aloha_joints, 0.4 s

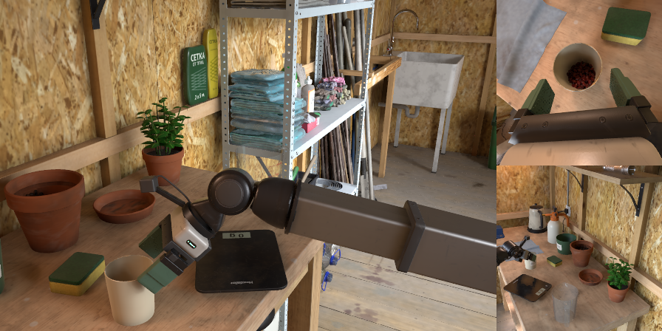R joints -20 102 150 158 18 -56 157, 827 371 94, 58 48 -66, 63 -77 0, 94. Camera 359 894 529, 45 -82 -36, -88 -48 0
[-0.348, 1.779, 0.150, 0.158, 0.307, -0.977, 2.737, 1.00]

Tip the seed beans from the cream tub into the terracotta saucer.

[-0.359, 1.736, 0.159, 0.167, 0.307, -0.932, 2.734, 1.00]
